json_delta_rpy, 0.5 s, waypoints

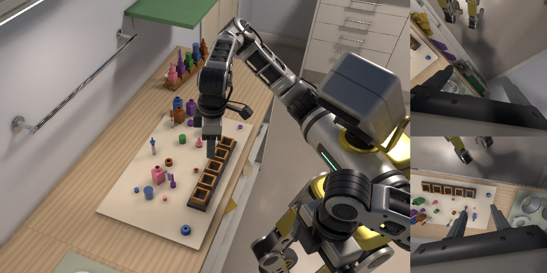R 389 -152 1160, 0 0 -100, 36 93 0, 52. L 329 234 1204, 0 0 -100, 0 100 0, 110. Base. Camera 640 445 1837, -26 -66 -70, -94 35 1

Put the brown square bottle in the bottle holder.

{"right": {"position": {"x": -16.1, "y": -140.5, "z": -66.8}, "rotation": {"roll": -0.5, "pitch": 0.0, "yaw": -35.4}}, "left": {"position": {"x": -0.2, "y": 0.1, "z": -0.1}}, "base": {"forward": -0.3, "left": 0.0, "turn_left": 0.0}}
